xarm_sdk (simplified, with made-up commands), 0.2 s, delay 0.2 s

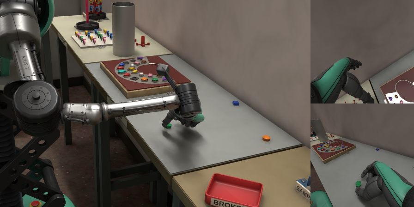R 427 -362 29, -24 58 -78, 92 40 2, 19, tips 15 23 124, 15 71 125, 6 43 74, -10 40 66, -21 39 60. L 587 119 371, 0 0 -100, -100 0 0, 96, tips 15 12 123, 21 -106 124, 4 -106 125, -12 -107 122, -28 -104 102. Base. Camera -35 -1288 563, 37 83 -42, 92 -39 3
right.set_servo_cartesian([427.4, -361.9, 29.3, 178.4, -38.8, 114.8])
right.set_gripper_position(171)
right.move_thumb(15.0, 22.8, 124.3)
right.move_index(15.3, 71.0, 125.1)
right.move_middle(6.4, 43.3, 74.1)
right.move_ring(-9.6, 40.0, 65.8)
right.move_little(-21.4, 39.0, 59.8)
left.set_servo_cartesian([587.2, 118.6, 370.5, 180.0, 0.0, -90.0])
left.set_gripper_position(850)
left.move_thumb(15.1, 12.0, 123.1)
left.move_index(21.1, -105.7, 124.2)
left.move_middle(4.0, -106.2, 125.3)
left.move_ring(-12.5, -106.9, 121.5)
left.move_little(-28.1, -104.4, 102.2)
base.move(0.0, 0.0, 0.0)

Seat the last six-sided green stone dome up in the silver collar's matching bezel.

right.set_servo_cartesian([426.7, -359.0, 21.5, 178.4, -38.8, 114.8])
right.move_index(15.2, 71.1, 125.0)
right.move_middle(6.4, 43.3, 74.2)
right.move_ring(-9.6, 39.9, 65.9)
right.move_little(-21.2, 39.0, 59.9)
left.set_servo_cartesian([587.2, 118.7, 370.5, 180.0, 0.0, -90.0])
base.move(0.0, 0.1, 0.0)
